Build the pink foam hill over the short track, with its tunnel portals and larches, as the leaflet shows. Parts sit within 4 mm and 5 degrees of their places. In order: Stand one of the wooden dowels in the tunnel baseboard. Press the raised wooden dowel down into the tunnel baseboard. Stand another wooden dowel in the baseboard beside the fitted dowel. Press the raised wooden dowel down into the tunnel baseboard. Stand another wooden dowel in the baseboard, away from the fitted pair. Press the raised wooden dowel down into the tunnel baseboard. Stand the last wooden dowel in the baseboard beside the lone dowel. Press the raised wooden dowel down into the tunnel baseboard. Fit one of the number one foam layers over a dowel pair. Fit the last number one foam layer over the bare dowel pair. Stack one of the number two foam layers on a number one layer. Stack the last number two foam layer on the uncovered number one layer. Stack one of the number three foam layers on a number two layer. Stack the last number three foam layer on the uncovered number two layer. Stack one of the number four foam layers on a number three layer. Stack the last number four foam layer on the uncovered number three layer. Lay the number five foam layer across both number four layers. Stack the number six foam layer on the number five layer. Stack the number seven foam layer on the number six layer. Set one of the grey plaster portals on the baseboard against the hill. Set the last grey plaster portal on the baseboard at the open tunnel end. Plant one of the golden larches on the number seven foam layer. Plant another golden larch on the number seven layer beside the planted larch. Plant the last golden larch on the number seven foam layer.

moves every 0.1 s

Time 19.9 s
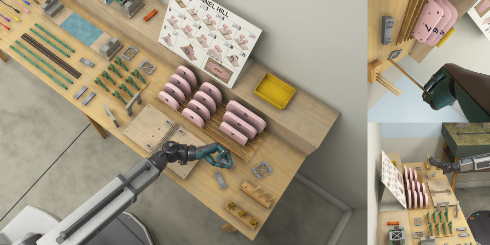C569 R538805324577500436564503577002t515540621i521558622m503556623r491531579l482532570e466794317

R447503538499504501500
R447503538499504501500
R447503538499504501500
R447503538499504501500
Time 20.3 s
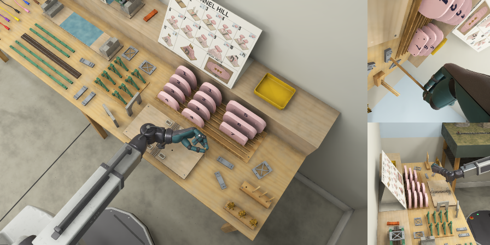C569 R515806340573499432568505573001t515541621i521559622m503557624r491531579l482532570e448794333

R447503538499504501500
R449503537499504501500
R454505534499504501500t499505499
R468513524t499507499
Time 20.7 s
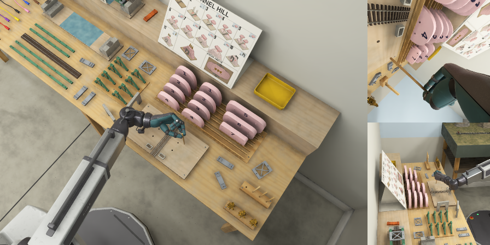C569 R492807355570499428572507569002t515541621i521559622m503556624r491531579l482532570e431795349

R484518513500502500500t500510498
R495513504t500512497
R500505501t501515494
Rt501517492i500495499
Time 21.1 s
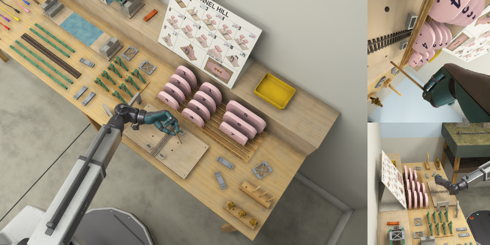C569 R488812358568499427573507568001t515542622i521558622m503557624r491531579l482532570e427800353

hold
hold
hold
Rt499495501
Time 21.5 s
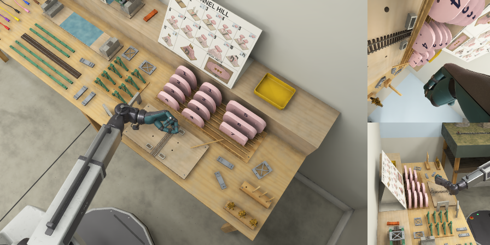C569 R488812358568499427573507568000t515549619i521558622m503554623r491531579l482532570e427799353

hold
hold
hold
hold
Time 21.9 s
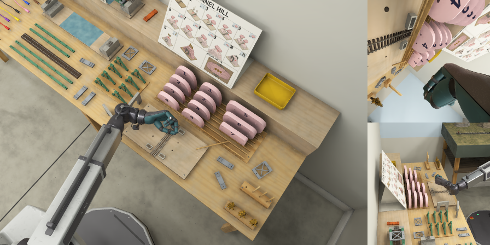C569 R488812358568499427573507568000t514544620i521555621m503552622r491531579l482532570e427799353

hold
hold
hold
hold
Rt499495502i500506502m500499499
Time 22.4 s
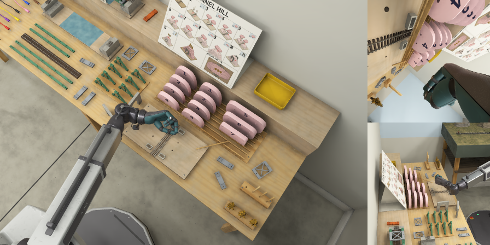C569 R488812358568499427573507568000t514544620i521555621m503552622r491531579l482532570e427799353

Rt500482504i501523503m501493493
Rt500465505i498539501m502486478
Rt502456501i497538497m503486471
Rt502465498i496525495m502492474
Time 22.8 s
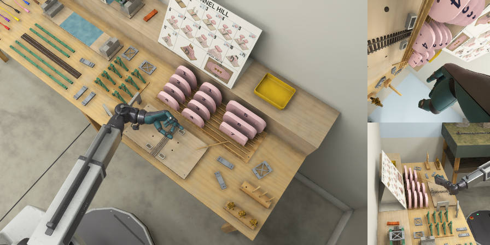C569 R488812358568499427573507568037t514513626i520590623m506539603r491531579l482532570e427799353

Rt501479497i496514496
Rt501489498m500500494
Rt501495499m500500497
R502500500501500500500t499500499i499498501
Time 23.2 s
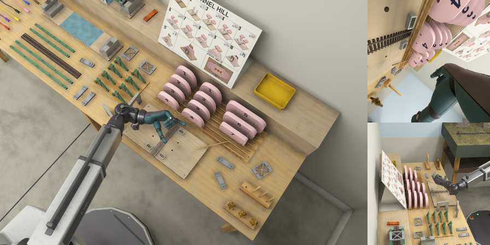C569 R488812358568499427573507568065t516490623i516603619m506537588r491531579l482532570e427799353

R504500500505503501500t499505499i499494502m500500499
R506501499510506502500t499508500i499491503
R509502498516509502500t500510500i500490503
R512504498522512502500t500510499i500490498
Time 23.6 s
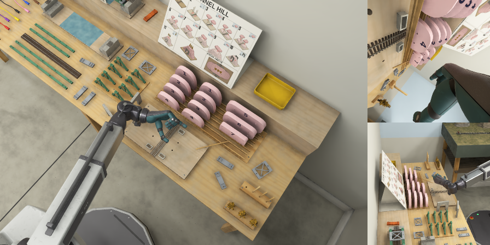C569 R490813357562511423578499563053t515498622i515595621m506537587r491531579l482532570e430797356

R513505498524514502500t500511493i500490491
R514506498524515502500t500511488i500490486
R514505497524515501500t500509487i501490486
R514506497524516501500t501509490i502490491
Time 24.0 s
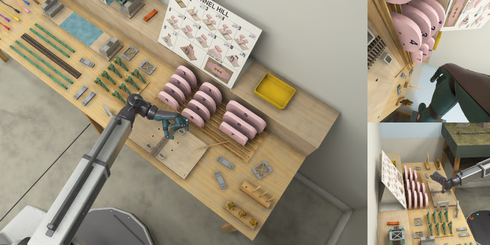C569 R494817356544541421590482541032t516512612i515581609m506537587r491531579l482532570e439792360

R514506496523517500500t501509493i502489496
R514506496523518499500t501510495i501490499
R514506496522519499500t501510497i501490499
R513506496521519499500t501511499i501495500
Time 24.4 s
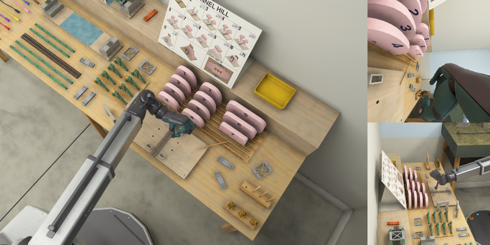C569 R499821355525567430596473508014t517523604i517568605m506537587r491531579l482532570e450787363

R514506495521520498500t501506500i501495500
R513507495520520497500t500501500i500497500
R514507495519521497500t500499500
R513507495518522497500t500501500
